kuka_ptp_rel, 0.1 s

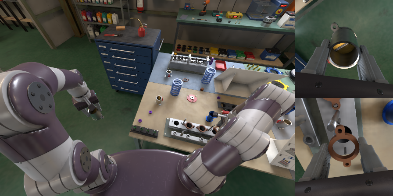R joints 50 39 26 90 0 26 55, 323 -495 863, -1 1 -100, 97 -25 -1, 52. L joints 19 -4 16 119 -1 50 14, 327 280 1093, -1 1 -100, -54 84 1, 50. Torso joints 734. Base. Head 0 52. Camera 17 -1 1603, 61 0 -79, 0 -100 0

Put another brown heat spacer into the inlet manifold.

R: PTP_REL {A1 -0.07, A2 0.18, A3 0.57, A4 0.29, A5 0.88, A6 -1.30, A7 -0.74}
R: GRIP(41.8)
L: GRIP(40.4)
